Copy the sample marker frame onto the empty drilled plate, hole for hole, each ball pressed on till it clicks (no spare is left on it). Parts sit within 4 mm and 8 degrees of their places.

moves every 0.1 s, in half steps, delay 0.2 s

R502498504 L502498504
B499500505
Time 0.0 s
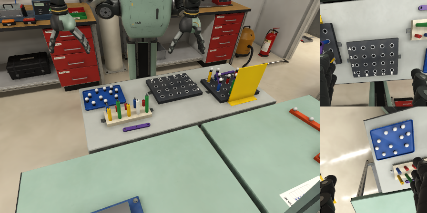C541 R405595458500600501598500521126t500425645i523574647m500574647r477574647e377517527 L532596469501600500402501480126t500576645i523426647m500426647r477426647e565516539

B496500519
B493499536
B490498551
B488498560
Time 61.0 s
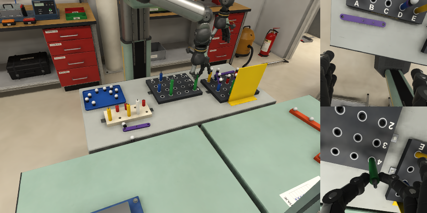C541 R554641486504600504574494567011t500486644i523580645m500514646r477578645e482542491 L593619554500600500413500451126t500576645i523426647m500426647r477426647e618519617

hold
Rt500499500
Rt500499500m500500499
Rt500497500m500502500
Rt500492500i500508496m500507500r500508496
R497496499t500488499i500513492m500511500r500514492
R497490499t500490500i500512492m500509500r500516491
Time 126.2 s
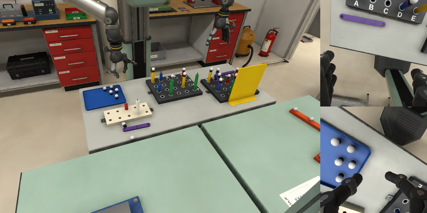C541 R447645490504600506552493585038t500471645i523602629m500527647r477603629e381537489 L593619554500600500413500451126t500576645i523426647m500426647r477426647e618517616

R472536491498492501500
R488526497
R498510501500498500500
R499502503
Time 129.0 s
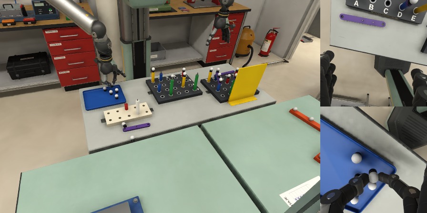C541 R439654482504600506549493587012t500484644i523590639m500514646r477589639e376542493 L593619554500600500413500451126t500576645i523426647m500426647r477426647e618518617

R548456423500518500500i500499501r500495503
R546460424500516500500e554482464
R547462421500516500500t500527486r500496502
R548462418500516500500
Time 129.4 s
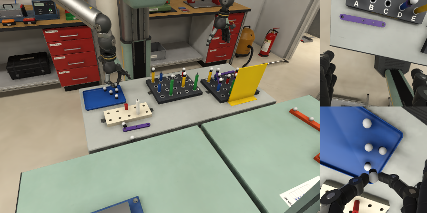C541 R448645465504600506560493580012t500484644i523589640m500514646r477583643e385539486 L593619554500600500413500451126t500576645i523426647m500426647r477426647e618518617

R545466422500516500500e565482470
R546464419498516501500e572478469
R547466421498516501500m500460474r500498500e572482471
R549466420498516501500
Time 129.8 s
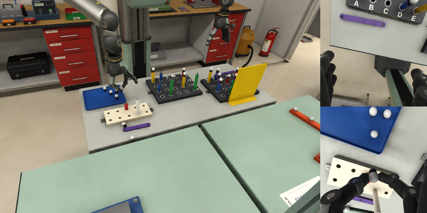C541 R457638449504600506568493573012t500484644i523589640m500514646r477580644e395536481 L593619554500600500413500451126t500576645i523426647m500426647r477426647e618518617

R546474419498516501500r500498501
R548486418499516498500
R544508420500516500500
R539530427498516501500
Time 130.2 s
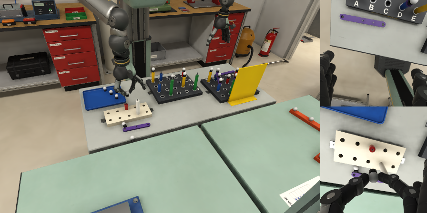C541 R468632431505600505577493564012t500484644i523589640m500514646r477578645e411533475 L593619554500600500413500451126t500576645i523426647m500426647r477426647e618518617

R532556441498516501500
R523578459498516501500
R513580476497516499500e589570516
R504568489497516499500e563562522
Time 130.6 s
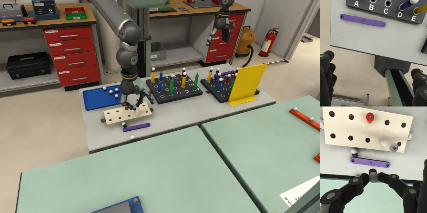C541 R477641416505600505584493554012t500484644i523589640m500514646r477578646e435540473 L593619554500600500413500451126t500576645i523426647m500426647r477426647e618518617

R497548497498514501500e549550519
R496530502498510501500
R497514503
R497504503499502498500
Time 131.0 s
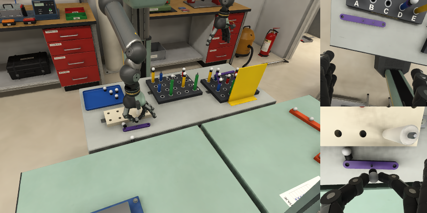C541 R479654413506600504589493544012t500484644i523589640m500514646r477577646e450553477 L593619554500600500413500451126t500576645i523426647m500426647r477426647e618518617

hold
hold
hold
hold
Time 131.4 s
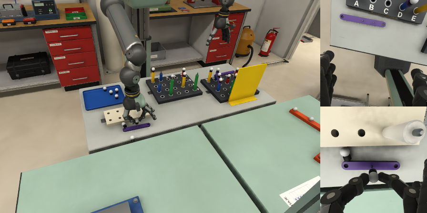C541 R479656413506600503590493543012t500484644i523589640m500514646r477577646e451555478 L593619554500600500413500451126t500576645i523426647m500426647r477426647e618518617

R494496507
R493496510
hold
hold
R495498504
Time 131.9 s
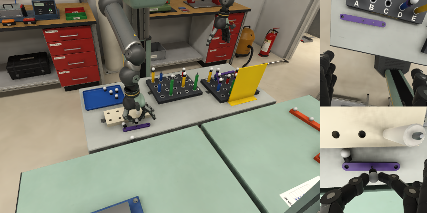C541 R478656413506600503590493543012t500484644i523589640m500514646r477577646e449555477 L593619554500600500413500451126t500576645i523426647m500426647r477426647e618518617

hold
hold
R498506505
R499516507
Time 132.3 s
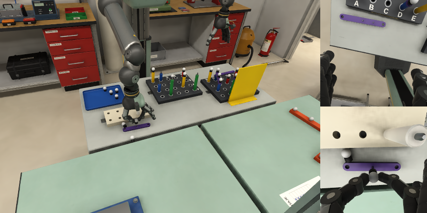C541 R478656413506600503590493543012t500484644i523589640m500514646r477577646e449555477 L593619554500600500413500451126t500576645i523426647m500426647r477426647e618518617

R499518507
R496514506
R498512505
R496514506
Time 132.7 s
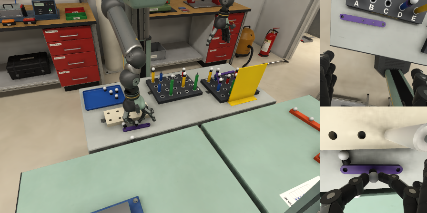C541 R478659413506600504590493543012t500484644i523589640m500514646r477577646e452558479 L593619554500600500413500451126t500576645i523426647m500426647r477426647e618518617

R496510506
hold
hold
hold
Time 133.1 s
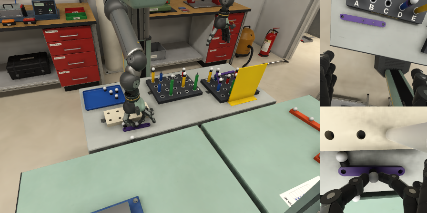C541 R478661413506600503590493543012t500484644i523589640m500514646r477577646e454560480 L593619554500600500413500451126t500576645i523426647m500426647r477426647e618518617

Rt500515494m500475488
Rt500501499m500497499
Rt500499500m500500501
Rm500501500
Rt500499500
Rm500500499
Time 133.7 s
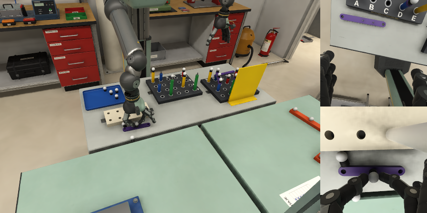C541 R478661413506600503590493543016t500483644i523589640m500516647r477577646e454561480 L593619554500600500413500451126t500576645i523426647m500426647r477426647e618518617

Rt500498500m500501499
hold
R496494506
R497488508i500502499m500501500r500503499
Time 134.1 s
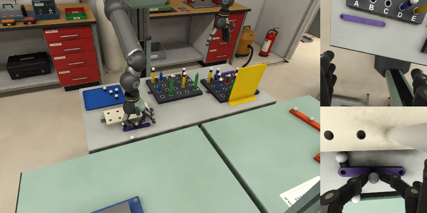C541 R478662413506600503590493543018t500481644i523589640m500517646r477577646e454561480 L593619554500600500413500451126t500576645i523426647m500426647r477426647e618518617

R497486508i500507495m500502501r500514492
Rt500498501r500514492
Rm500502501r500514492
Ri500504496r500513491
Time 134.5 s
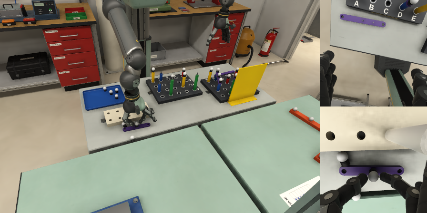C541 R478660414506600503590493543020t500481644i523592638m500518646r477584642e452559479 L593619554500600500413500451126t500576645i523426647m500426647r477426647e618518617

Ri500504496r500511492
Rt500502500i500507494m500497500r500508493
Rt500504500i500508493m500495500
hold
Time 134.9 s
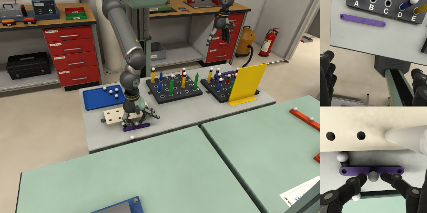C541 R478660414506600503590493543023t500479645i523595636m500520647r477600632e452559479 L593619554500600500413500451126t500576645i523426647m500426647r477426647e618518617

Rt500504500m500495500
Rt500504498i500503497m500492497
Rt500518492i500501499m500472485r500500499
Rt500528484i500497502m500458471r500497503
Ri500495504m500460473r500494504
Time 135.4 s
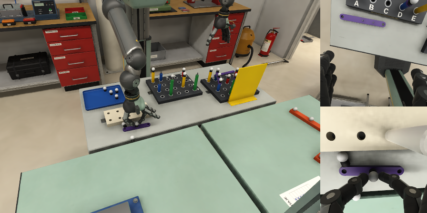C541 R478660414506600503590493543015t500482645i523599632m500515647r477600632e452559479 L593619554500600500413500451126t500576645i523426647m500426647r477426647e618518617

Rt500528485i500494504m500461474r500494504
Rt500528485i500496503m500460473r500494504
R496498506m500459472r500493504
R496500506t500528484r500493504
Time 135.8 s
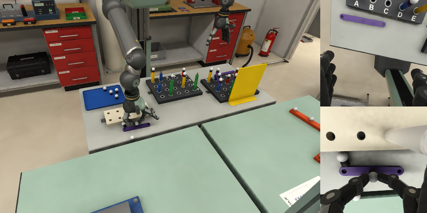C541 R478660414506600503590493543011t500484644i523592638m500513645r477593637e452559479 L593619554500600500413500451126t500576645i523426647m500426647r477426647e618518617

Ri500500499r500493504
Rr500493504
Rr500493504
hold
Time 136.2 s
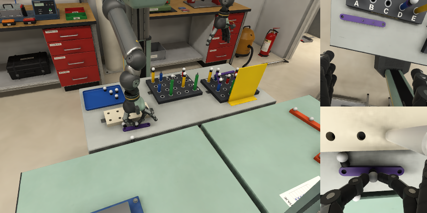C541 R478661414506600503590493543011t500484643i523589640m500513645r477586641e452559479 L593619554500600500413500451126t500576645i523426647m500426647r477426647e618518617

hold
R496510506
R496520506
R497526508t500529484m500457470r500499500
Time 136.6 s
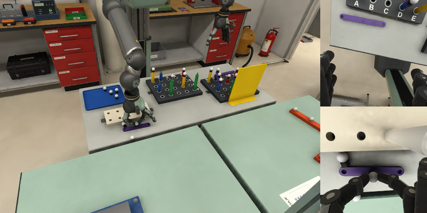C541 R478661414506600503590493543011t500484643i523584643m500513645r477579645e453560480 L593619554500600500413500451126t500576645i523426647m500426647r477426647e618518617

R497532508t500529484m500456469
Rt500530483m500455468r500499500
R497528508t500531482m500454466
R497514508t500532481m500452464
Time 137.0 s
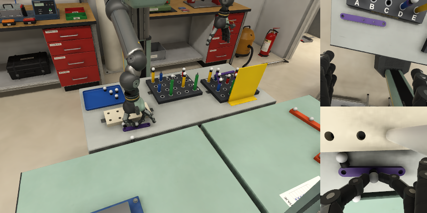C541 R478662413507600503590493543011t500485643i523584643m500514645r477578645e455562481 L593619555500600500413500451126t500576645i523426647m500426647r477426647e618518617

R497498508e499496498
R496486506501500502500e497488495
R496472506
R497448508500494500500
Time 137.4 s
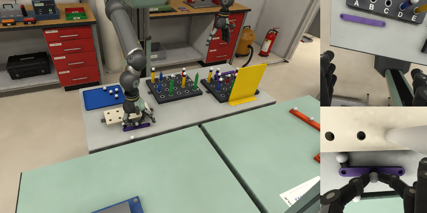C541 R478661414507600503590493543011t500485643i523584643m500514645r477578645e455561481 L593620554500600500413500451126t500576645i523426647m500426647r477426647e618518616

R497426512500484500500
R498410521500476500500t500532481m500453465
R502402528500472500500
R510406541502470499500
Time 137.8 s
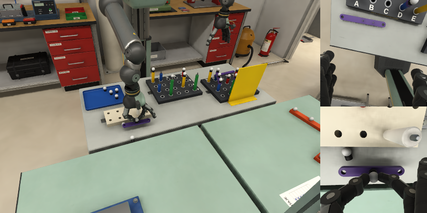C541 R479649414505600504586494550011t500485643i523584643m500514645r477578645e443549475 L593619554500600500413500451126t500576645i523426647m500426647r477426647e618518617

R518418558502470499500e452436496
R526434574502470499500t500531482m500454466e455442494
R528452589502470499500e462460500
R529474597502470499500e477466502
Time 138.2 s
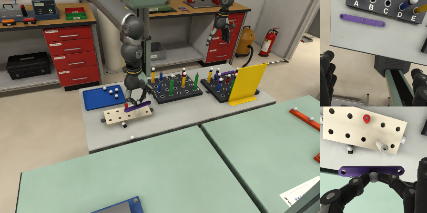C541 R480632422505600504575493566011t500485643i523584643m500514645r477578645e432537473 L593619554500600500413500451126t500576645i523426647m500426647r477426647e618518617

R532492598502472499500e487476501
R532508602502470499500e498492501
R530512598500470500500
R531512596500470500500
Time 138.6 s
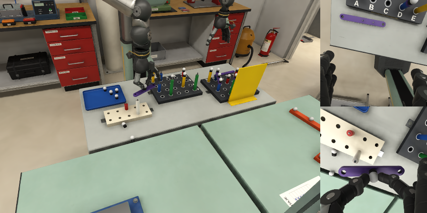C541 R487626441504600505559493581011t500485643i523584643m500514645r477578645e424529474 L593619554500600500413500451126t500576645i523426647m500426647r477426647e618518617

R531514600502470499500
R530512598502470499500
R531514600502470499500
R530516598500470500500
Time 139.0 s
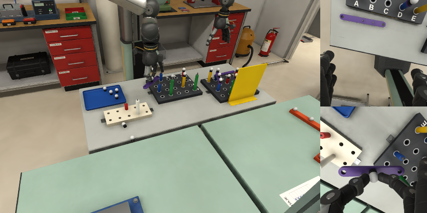C541 R494629462502600506539493592011t500485643i523584643m500514645r477578645e425530474 L593619554500600500413500451126t500576645i523426647m500426647r477426647e618518617

R528518595500472500500e544508500
R524516581502472499500e546508503
R518516567502470499500e538508502
R510516546502474499500
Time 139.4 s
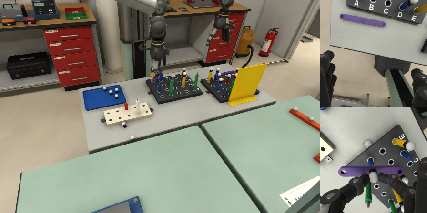C541 R501633483501600506517494598011t500485643i523584643m500514645r477578645e433532473 L593619554500600500413500451126t500576645i523426647m500426647r477426647e618518617

R505514526500482500500
R501508511500490500500
hold
hold
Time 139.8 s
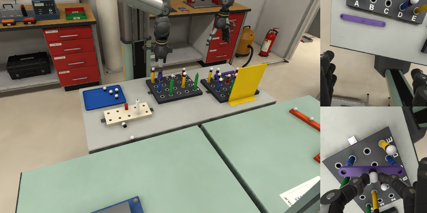C541 R504637493499600507499493600011t500485643i523584643m500514645r477578645e439534474 L593619554500600500413500451126t500576645i523426647m500426647r477426647e618518617

hold
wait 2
R499498498
R498498496
hold
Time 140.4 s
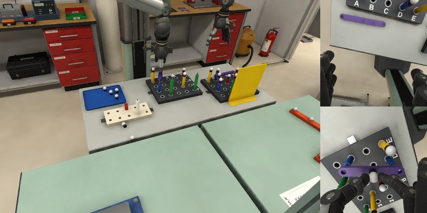C541 R504637494499600507497493600011t500485643i523584643m500514645r477578645e440534474 L593619554500600500413500451126t500576645i523426647m500426647r477426647e618518617

hold
R498508501501498502500
R500516500503498503500
R500516500
